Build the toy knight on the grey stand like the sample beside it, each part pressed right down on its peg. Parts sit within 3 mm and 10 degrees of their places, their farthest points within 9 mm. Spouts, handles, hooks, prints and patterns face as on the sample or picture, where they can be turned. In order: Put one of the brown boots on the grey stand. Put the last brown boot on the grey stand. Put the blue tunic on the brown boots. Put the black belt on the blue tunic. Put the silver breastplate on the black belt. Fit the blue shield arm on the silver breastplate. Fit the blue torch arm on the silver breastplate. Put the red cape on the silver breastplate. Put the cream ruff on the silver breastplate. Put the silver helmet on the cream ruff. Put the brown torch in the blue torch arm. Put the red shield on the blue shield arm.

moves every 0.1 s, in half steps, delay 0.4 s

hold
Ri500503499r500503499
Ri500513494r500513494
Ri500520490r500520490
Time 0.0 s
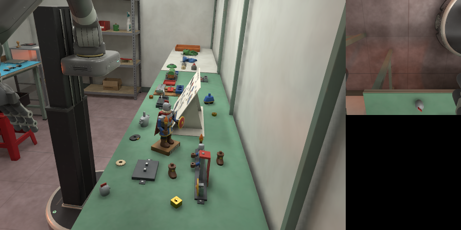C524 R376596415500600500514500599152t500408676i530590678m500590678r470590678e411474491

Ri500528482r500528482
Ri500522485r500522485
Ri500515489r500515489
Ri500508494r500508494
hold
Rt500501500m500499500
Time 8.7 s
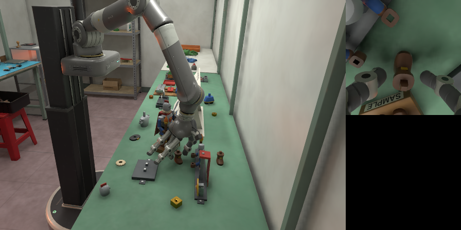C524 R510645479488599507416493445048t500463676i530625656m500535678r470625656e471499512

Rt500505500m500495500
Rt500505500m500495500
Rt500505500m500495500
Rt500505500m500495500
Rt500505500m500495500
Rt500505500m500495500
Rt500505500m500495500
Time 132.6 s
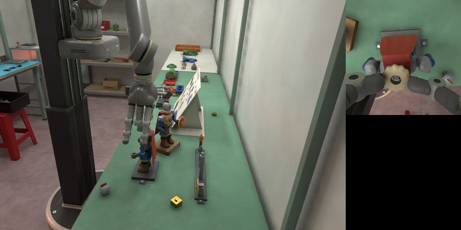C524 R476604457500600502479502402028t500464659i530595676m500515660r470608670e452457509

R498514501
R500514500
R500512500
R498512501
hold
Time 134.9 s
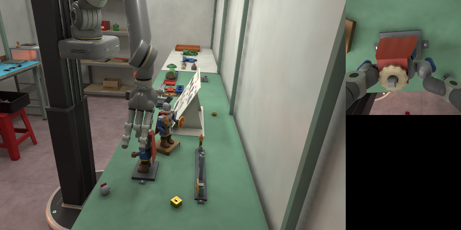C524 R476607457500600502479502402058t500454672i530623658m500536663r470618663e452458508

R500494500t500504493r500503497
Rt500504492
hold
Rt500500499
Rt500493506m500507506
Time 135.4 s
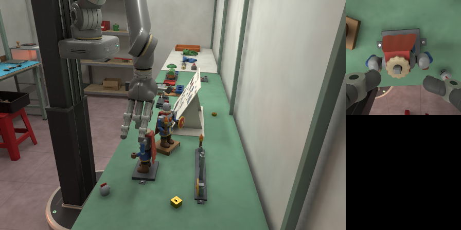C524 R476600457500600502479502402054t500458666i530625657m500536663r470623658e451454512

Rt500476516m500524515
Rt500463517m500536516
Rt500459510m500540509
Rt500467502m500527503
Rt500480497m500519498
Rm500509499
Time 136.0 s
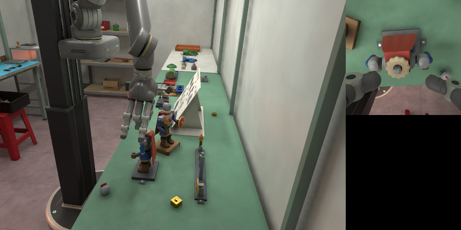C524 R476600457500600502479502402093t500442675i530625657m500558677r470624657e451454512

hold
R500498500t500502499m500496500
R497488499t500511500m500488500
R494478495500504500500t500512500
R484474484498510501500t500511499m500490499
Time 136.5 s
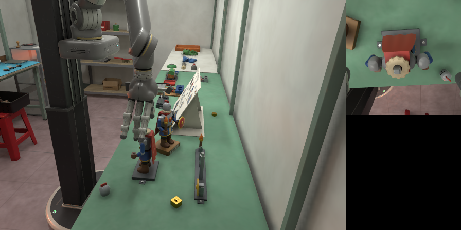C524 R476600457500600502479502402152t500409676i530625657m500590678r470624657e451454512

R473476475498514501500t500508499m500489499
R466480468497518499500t500507500m500489500
R464488464497522499500t500506500m500488500
R461494464498522501500t500506500m500487500
R462500463497522502500t500507500m500488500
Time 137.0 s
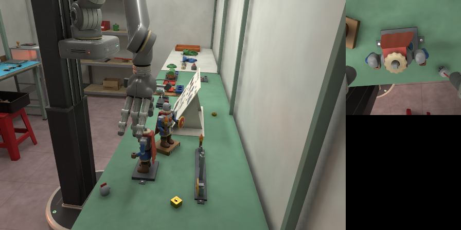C524 R474595454500600501474501403131t500422676i530625657m500576678r470624657e449451513

R464504464497522502500t500508500m500488500
R462510465498522501500t500508500m500488500
R464516464498522501500t500509500m500488500
R464520464497520502500t500509500m500488500
R466526468497520502500t500510500m500488500
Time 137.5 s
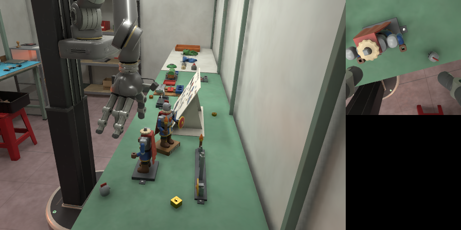C524 R463593444499600499455499411104t500431676i530625657m500558678r470624657e446452510

R470530470497520502500t500510500m500495500
R470536470498518501500t500509500m500495500
R472542473498514501500t500510500
R478548479497512499500t500511500
R480550482496512501500t500512500
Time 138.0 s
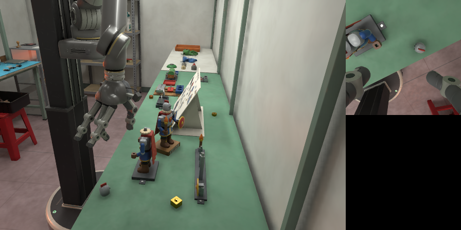C524 R453599435497600497437496422075t500442676i530625657m500541678r470624657e447459503

R484552487498510501500t500502499m500495499
R487556487498506501500t500505499i500497502m500488498r500495504
R490558490498506501500t500502500i500500499m500499500r500501500
R494558495t500508499i500499501m500494499r500498502
R498556497499502498500t500503500i500503498m500506501r500503498
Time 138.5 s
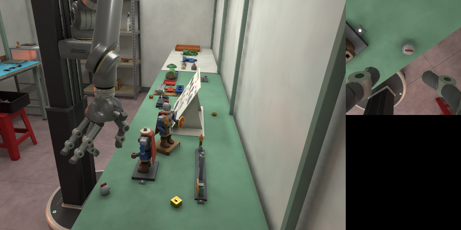C524 R446613428496600497427495432056t500457676i530625657m500537678r470624657e447470495

R498550497m500505501
R497538499
R500526500
R500512500498500501500
hold
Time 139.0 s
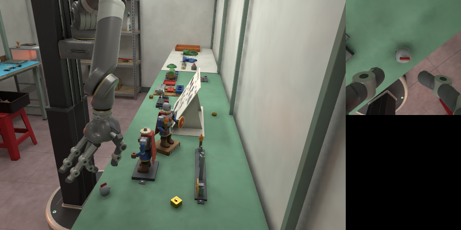C524 R445629426496600497425494434049t500461675i530625657m500534678r470624657e447482489

hold
hold
R499510498
R496524498
R496540498
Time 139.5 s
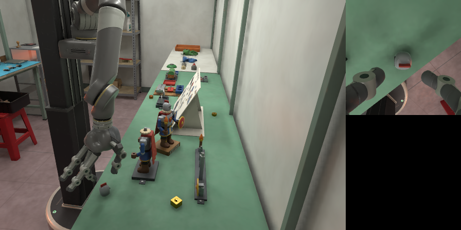C524 R444633426495600496425494434052t500461676i530624658m500537678r470625657e448484488

R499552498
R500552500
R500542500
R498530501
R500520500
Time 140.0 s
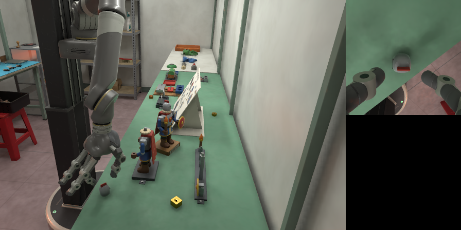C524 R444641425495600496425494434052t500461676i530624658m500537678r470625657e448491485

R501512502
hold
hold
hold
Rt500505500m500495500
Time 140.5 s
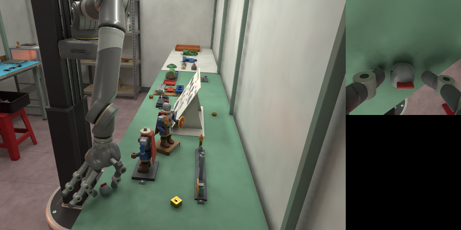C524 R444649425495600496425494434052t500461676i530624658m500537678r470625657e447498483

hold
Rm500495500
Rt500504500m500495500
Rt500504500m500495500
Rt500504500m500495500
Rt500504500m500495500
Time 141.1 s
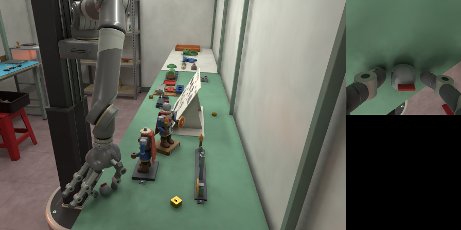C524 R444649425495600496425494434045t500465676i530624658m500533678r470625657e447498483

Rt500504500m500495500
Rt500504500m500495500
Rt500499500m500499499
Rt500513496i500499501m500479492r500498502
Rt500527489i500496504m500459479r500494505
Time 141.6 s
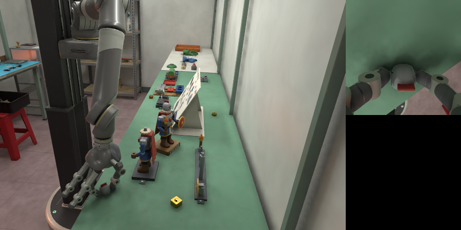C524 R444649425495600496425494434033t500470676i530624658m500526678r470625657e447498483

Rt500537482i500492507m500448468r500492507
Ri500491507m500450469r500492507
Rt500536483i500492506m500449469r500492506
Ri500492506r500492506
Ri500492505r500492505
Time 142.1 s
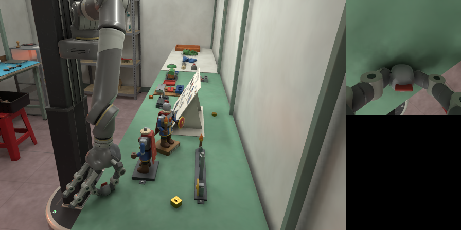C524 R444649425495600496425494434026t500473675i530619662m500522677r470619662e447498483

Ri500492505r500492505
Ri500496503
R500492500i500495503r500493504
R500478500
R500460500i500501499r500495503
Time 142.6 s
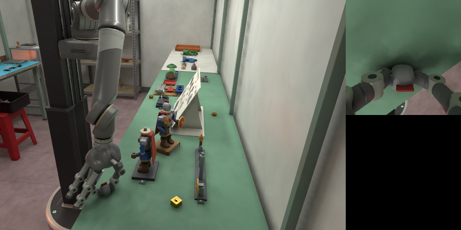C524 R444649425495600496425494434026t500473674i530607671m500522677r470608670e447498483

R501440502500498500500r500496502
R503420505500490500500e490430517
R508404509500482500500
R514404517502470499500r500498501
R521418524503456501500
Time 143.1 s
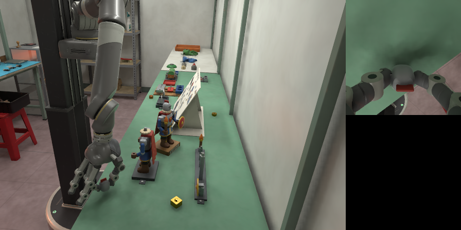C524 R444638426495600495426493433026t500473674i530602674m500522677r470600674e448490485

R526440528501446502500
R530458530501440502500
R529466531501438502500
R529468531502438499500
R531470532502440499500
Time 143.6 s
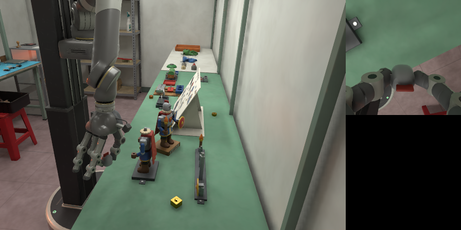C524 R450616431498600494457493410026t500473674i530603673m500522677r470598676e444469493

R530470530501440502500
R531470532501440502500
R531468532502440499500
R529468531502440499500
R529468531500438500500
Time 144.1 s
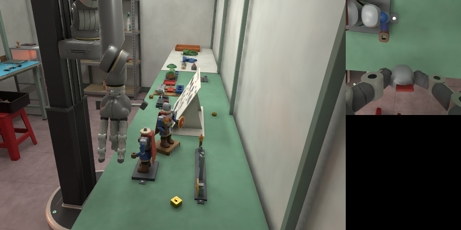C524 R457608439501600493510493401026t500473674i530603673m500522677r470597676e439459498

R530470530500438500500
R530470530503440501500
R530468530503440501500
R530468530500440500500
R530472530500442500500
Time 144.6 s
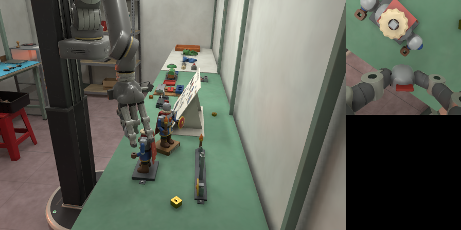C524 R466600448504600495565493424026t500473674i530603673m500522677r470597676e433451502

R527480530501444502500
R524492525500452500500
R520510518502462499500
R512522511502476499500
R505528504
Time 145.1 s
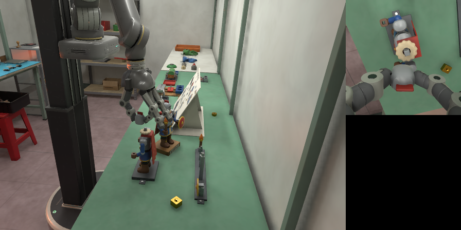C524 R475592457505600498597494477026t500473674i530603673m500522677r470597676e429446505

R501522502500500500500
hold
hold
hold
hold
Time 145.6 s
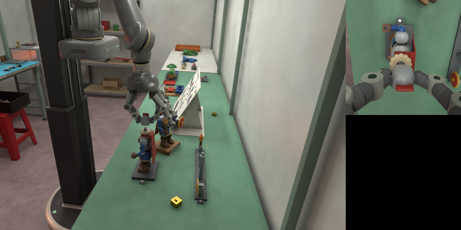C524 R477597459506600500599494491026t500473674i530603673m500522677r470597676e430449502

R500502500
R501506502499500503500
R501508502
R500508500499500503500
R498510501
R498510501
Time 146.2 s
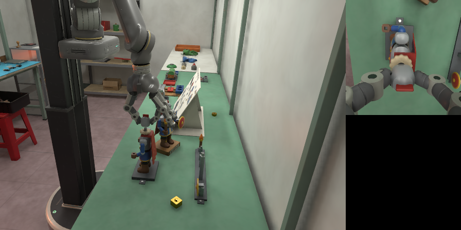C524 R477597459506600500599494491026t500473674i530603673m500522677r470597676e431450502

R500510500
R502508499
R500508500
R500508500
R500508500
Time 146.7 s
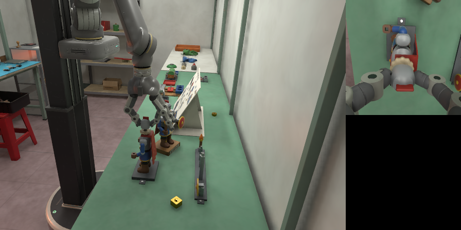C524 R477600460504600499599496491026t500473674i530603673m500522677r470597676e433451501

hold
hold
hold
R500506500
R500512500
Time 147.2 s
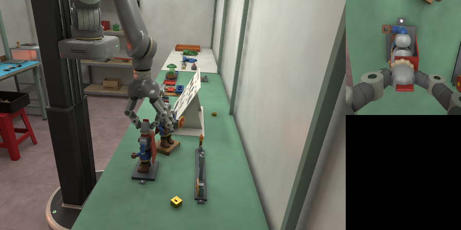C524 R477602460504600499599496491026t500473674i530603673m500522677r470597676e433452500

R500516500
R500520500
R500526500
R501530502
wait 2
R498522501
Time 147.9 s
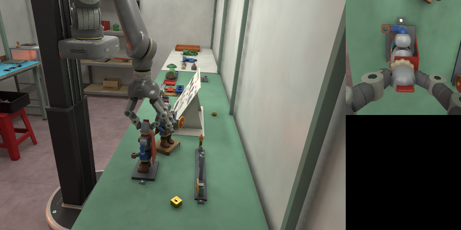C524 R477603460504600499599496491026t500474674i530603673m500523677r470597676e434453500

R498514501
R500508500
R500504500
R498502501
hold
hold
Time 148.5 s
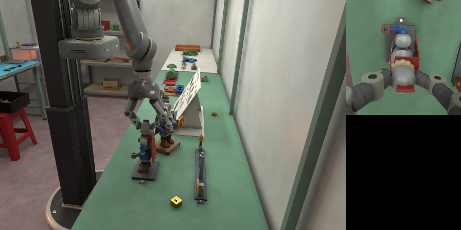C524 R477603460504600499599496491026t500474674i530603673m500523677r470597676e434453500

Rt500527489i500504498m500459479r500499500
R500500500t500509497i500501499m500485495
Rt500499500i500500499m500500501r500501500
Rt500498500i500499501m500502500r500501500
Rt500497500m500503500
Rt500497500i500501500m500503500
Rt500492500i500509494m500509500r500513492
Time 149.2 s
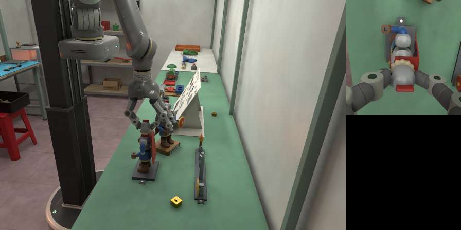C524 R477602460504600499599496491027t500473675i530604673m500523677r470596676e433453500

Rt500492501i500511493r500515491
Rt500496501i500515489m500506500r500516490
Rr500515489
R500498500i500508493r500512490
R500484500i500506494r500509492
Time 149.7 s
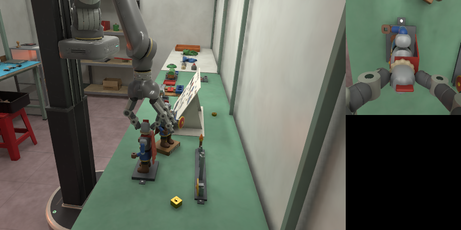C524 R477602460504600499599496491043t500465675i530610669m500532678r470606671e433453500

R500468500r500505495
R499446503i500504497r500503498
R502432503r500502499
R517438510503502501500
R535456522504506499500
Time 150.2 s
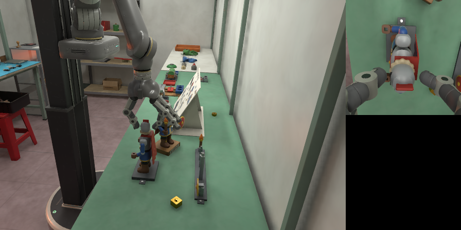C524 R477600459504600499599496491047t500464676i530622659m500534678r470622659e432450502

R561482536507512500500
R580506550511514498500
R592524556511516498500
R597532560511516498500
R596536563511516498500
